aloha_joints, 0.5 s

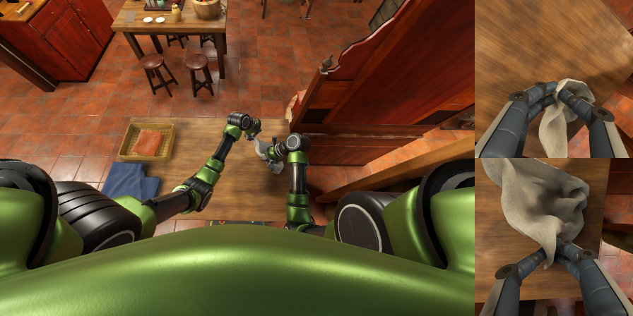R joints 3 -9 118 38 -103 91, 424 -179 974, 14 -5 -99, 7 -100 6, 0, tips 0 -14 145, 12 1 147, -12 2 145. L joints -28 17 86 24 -63 142, 567 -82 973, 10 -6 -99, 47 -88 10, 0, tips 0 13 143, 12 -2 146, -12 -3 146. Torso joints 758. Base. Head 0 66. Camera 93 -1 1740, 41 0 -91, 0 -100 0
[-0.486, 0.292, 1.499, 0.420, -1.103, 2.470, 0.00, 0.000, 0.013, 0.143, 0.012, -0.002, 0.146, -0.012, -0.003, 0.146, 0.051, -0.154, 2.059, 0.665, -1.802, 1.593, 0.00, 0.000, -0.014, 0.145, 0.012, 0.001, 0.147, -0.012, 0.002, 0.145, 0.758, 0.000, 0.000, 0.000, 0.000, 1.149]

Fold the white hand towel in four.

[-0.368, 0.277, 1.693, 0.401, -1.124, 2.570, 0.00, 0.000, -0.014, 0.127, 0.012, 0.022, 0.131, -0.012, 0.021, 0.131, -0.054, -0.045, 2.160, 0.607, -1.796, 1.713, 0.00, 0.000, 0.020, 0.125, 0.012, -0.026, 0.130, -0.012, -0.021, 0.131, 0.758, 0.000, 0.000, 0.000, 0.002, 1.149]
